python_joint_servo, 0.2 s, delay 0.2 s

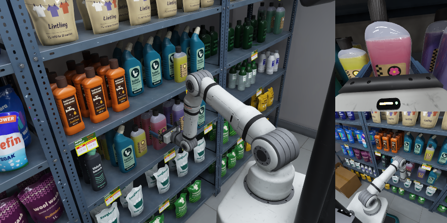R joints 23 71 101 -15 -82 2, 724 -218 124, 99 -14 -1, -14 -99 0, 96. Torso joints 592. Base. Camera -80 721 921, 54 -69 -49, -81 -58 -6
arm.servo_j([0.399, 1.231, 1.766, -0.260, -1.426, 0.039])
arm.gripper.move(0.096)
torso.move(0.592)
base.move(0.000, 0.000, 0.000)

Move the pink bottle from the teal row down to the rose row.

arm.servo_j([0.401, 1.241, 1.759, -0.261, -1.430, 0.039])
arm.gripper.move(0.087)
